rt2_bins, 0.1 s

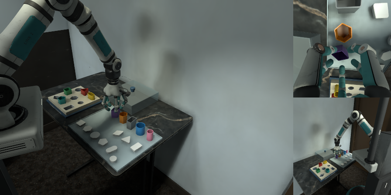R 498 256 826, 0 0 -100, -91 40 0, 54, tips 0 -35 147, 33 -11 146, 21 28 146, -21 28 146, -33 -11 147. Base. Camera 255 -662 1455, 37 77 -51, 91 -41 4

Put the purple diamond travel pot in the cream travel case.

0 128 128 123 128 128 128 171 128 130 128 127 128 128 127 127 128 129 127 128 130 129 128 128 128 128
